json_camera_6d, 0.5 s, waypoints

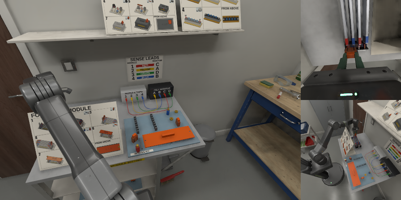R -556 70 885, 0 81 59, 22 57 -79, 23. Base. Camera 711, 0 -81 -58
{"arm": {"position": [-0.556, 0.070, 0.885], "rotation": [0.977, -0.126, 0.174, 0.215, 0.573, -0.791], "gripper": 0.023}, "base": [0.000, 0.000, 0.000]}

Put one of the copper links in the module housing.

{"arm": {"position": [-0.556, 0.082, 0.893], "rotation": [0.977, -0.135, 0.167, 0.215, 0.577, -0.788], "gripper": 0.000}, "base": [0.000, 0.000, 0.000]}
